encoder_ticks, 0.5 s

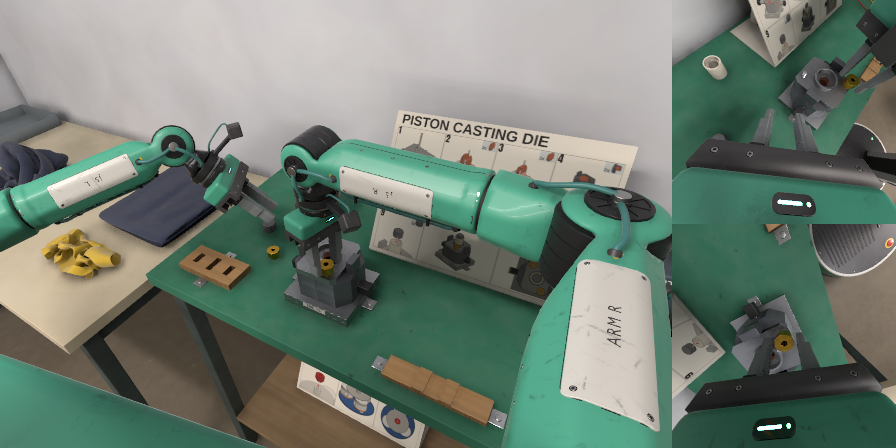R joints 86 13 -88 90 -93 91 -166, 574 36 123, -1 1 -100, -89 46 1, 35. L joints 68 51 -66 97 -82 60 -33, 659 186 150, 23 -64 -73, -94 -34 0, 30. Torso joints 642. Base. Camera 89 -202 622, 73 32 -61, 34 -94 -9
3032,2198,1045,3067,987,3079,158,35,2817,2626,1302,3147,1120,2736,1676,30,642,0,0,2048

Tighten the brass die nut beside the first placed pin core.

3031,2200,1046,3069,986,3076,155,25,2817,2625,1302,3147,1120,2736,1676,30,642,0,0,2048
